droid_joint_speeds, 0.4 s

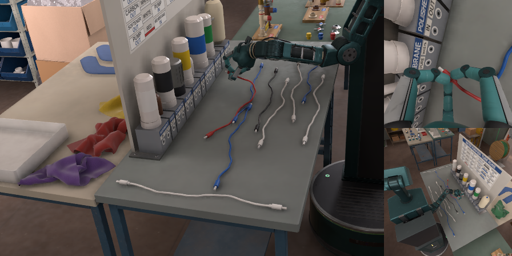R joints 64 18 89 -62 -52 -121, 187 -554 57, -21 -61 -76, 25 72 -65, 6, tips 0 -5 128, 12 7 136, -12 7 136. Torso joints 661. Base. Camera 1872 -43 850, -80 -33 -50, -32 94 -12

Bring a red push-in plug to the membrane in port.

[0.12, 0.06, -0.28, 0.40, 0.78, -0.31, 1.00, 0.000, 0.000, 0.000, 0.002, 0.001, 0.002, 0.000, 0.000, 0.000, 0.000, 0.000, 0.000, 0.000]
